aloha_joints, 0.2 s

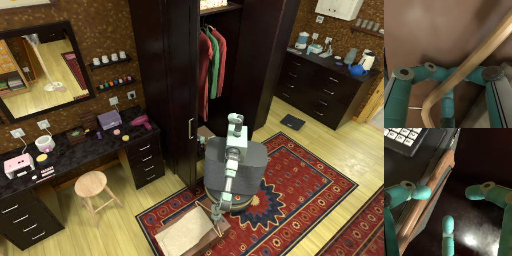R joints -17 24 2 107 -2 -15 44, 477 -354 428, 98 -2 -22, 21 -18 96, 54, tips 0 -35 136, 30 18 136, -30 17 136. L joints 7 67 -85 94 -159 34 140, 109 440 181, -5 -2 -100, 5 100 -2, 0, tips 0 5 133, 5 -4 133, -5 -4 132. Torso joints 15. Camera 149 1477 2275, 14 -73 -67, -98 -18 0
[0.127, 1.175, -1.491, 1.641, -2.771, 0.594, 2.450, 0.00, 0.000, 0.005, 0.133, 0.005, -0.004, 0.133, -0.005, -0.004, 0.132, -0.305, 0.411, 0.030, 1.871, -0.042, -0.266, 0.766, 0.38, 0.000, -0.035, 0.136, 0.030, 0.018, 0.136, -0.030, 0.017, 0.136, 0.015]

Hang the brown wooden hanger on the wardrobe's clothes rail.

[0.128, 1.176, -1.491, 1.642, -2.769, 0.595, 2.449, 0.03, 0.000, -0.006, 0.124, -0.011, 0.006, 0.118, 0.010, 0.006, 0.118, -0.303, 0.168, 0.188, 1.717, -0.333, 0.052, 0.549, 0.38, 0.000, -0.035, 0.136, 0.030, 0.018, 0.136, -0.030, 0.017, 0.136, 0.015]
